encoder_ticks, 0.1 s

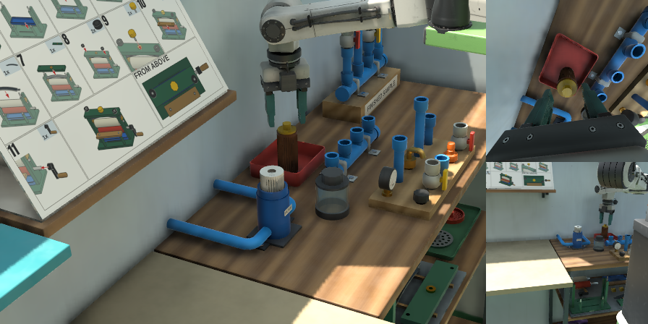R joints 46 81 -97 68 84 -80 -110, 948 -203 133, 0 0 -100, -73 -69 0, 54. Torso joints 462. Base. Camera 85 1080 849, 54 -70 -47, -81 -58 -5
2570,2966,944,2821,3005,1135,795,54,462,0,0,2048

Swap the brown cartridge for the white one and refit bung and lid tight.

2566,2966,926,2814,3012,1152,800,33,461,0,0,2048
